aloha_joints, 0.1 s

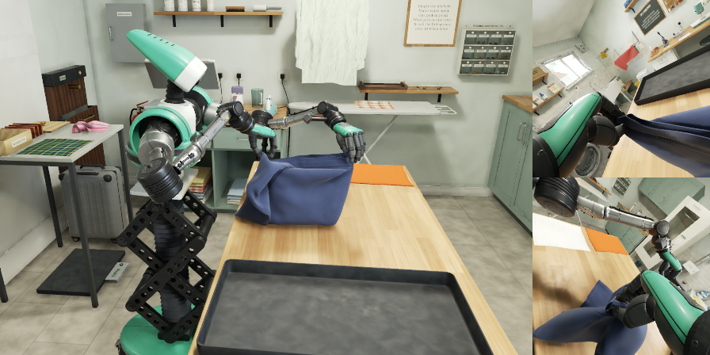R joints 61 75 -32 142 86 -70 25, 366 -140 398, 12 10 -99, 76 63 15, 2, tips 15 34 124, 21 49 125, 1 52 127, -13 48 122, -28 49 109. L joints 80 -1 -45 51 73 -53 -28, 660 -141 395, 23 -39 -89, -44 78 -45, 0, tips 17 -45 122, 22 -57 127, 4 -53 126, -13 -47 122, -28 -49 109. Torso joints 286. Base. Camera 490 -1561 879, -8 93 -37, 100 8 0
[1.392, -0.021, -0.779, 0.890, 1.273, -0.930, -0.483, 0.00, 0.017, -0.045, 0.122, 0.022, -0.057, 0.127, 0.004, -0.053, 0.126, -0.013, -0.047, 0.122, -0.028, -0.049, 0.109, 1.063, 1.313, -0.550, 2.479, 1.505, -1.224, 0.443, 0.02, 0.015, 0.034, 0.124, 0.021, 0.049, 0.125, 0.001, 0.052, 0.127, -0.013, 0.048, 0.122, -0.028, 0.049, 0.109, 0.286, 0.000, 0.000, 0.000]

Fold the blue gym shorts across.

[1.359, -0.016, -0.831, 0.898, 1.282, -0.871, -0.474, 0.00, 0.019, -0.069, 0.110, 0.019, -0.034, 0.117, 0.005, -0.044, 0.121, -0.013, -0.047, 0.122, -0.028, -0.049, 0.109, 0.981, 1.377, -0.568, 2.466, 1.518, -1.137, 0.332, 0.00, 0.019, 0.068, 0.108, 0.019, 0.030, 0.116, 0.005, 0.039, 0.120, -0.013, 0.047, 0.121, -0.028, 0.050, 0.110, 0.286, 0.000, 0.000, 0.000]
